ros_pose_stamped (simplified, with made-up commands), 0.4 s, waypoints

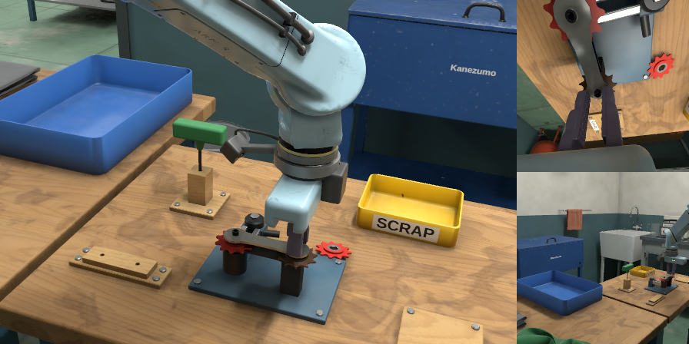R 528 -315 888, 0 0 -100, 100 1 0, 16. Camera -14 -439 1272, 83 27 -48, 33 -94 4
pose: {position: {x: 0.5282, y: -0.3147, z: 0.8875}, orientation: {x: 0.705, y: 0.709, z: 0.002, w: 0.001}}
gripper: {position: 0.0163}

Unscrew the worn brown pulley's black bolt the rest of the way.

pose: {position: {x: 0.5256, y: -0.3197, z: 0.8871}, orientation: {x: 0.953, y: 0.304, z: 0.000, w: -0.001}}
